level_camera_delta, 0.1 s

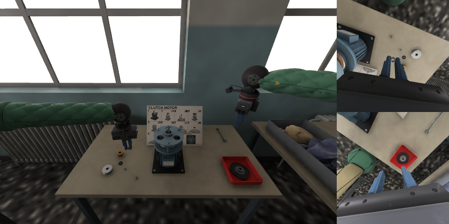R 328 339 482, 0 100 0, 64 0 77, 46. L -208 489 473, 0 100 0, -99 0 -11, 12. Base. Head 0 30. Camera 711, 0 51 86, 100 0 0

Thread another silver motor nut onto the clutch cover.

R501500500 L540468537500455500488 B500500500 E499500
